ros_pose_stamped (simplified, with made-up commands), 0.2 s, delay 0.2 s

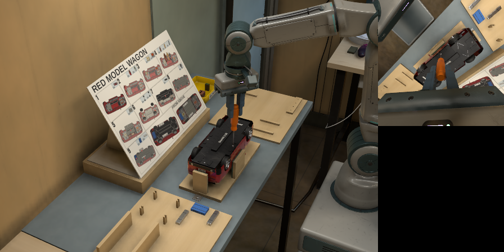R 414 134 222, 1 0 -100, 60 80 1, 17. Camera -48 1219 983, 40 -72 -57, -88 -48 -2
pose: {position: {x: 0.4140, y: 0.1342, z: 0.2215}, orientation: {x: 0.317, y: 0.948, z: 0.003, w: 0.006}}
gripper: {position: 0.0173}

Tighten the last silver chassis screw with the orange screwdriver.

pose: {position: {x: 0.4120, y: 0.1346, z: 0.2193}, orientation: {x: 0.729, y: 0.684, z: 0.005, w: 0.003}}
gripper: {position: 0.0002}
